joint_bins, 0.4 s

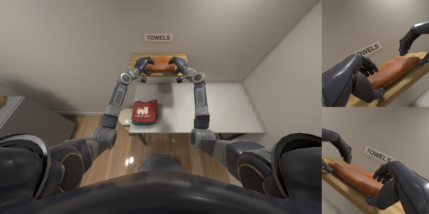R joints -8 30 12 69 57 -38 -51, 693 -71 370, 53 46 -71, 70 22 67, 45, tips 15 17 124, 21 77 125, 4 77 125, -12 77 122, -28 79 109. L joints 14 32 -26 69 64 -27 -39, 693 65 370, 53 -46 -71, -70 23 -67, 44, tips 15 -17 124, 21 -76 126, 4 -77 125, -12 -77 122, -27 -79 109. Torso joints 801. Base. Head 0 60. Camera 102 0 865, 50 0 -87, 0 -100 0

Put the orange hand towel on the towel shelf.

126 104 128 169 114 118 152 118 128 128 128 128 128 128 128 128 128 128 128 128 128 128 128 137 103 130 170 100 112 150 118 128 128 128 128 128 128 128 128 128 128 128 128 128 128 128 128 128 128 128 128 128
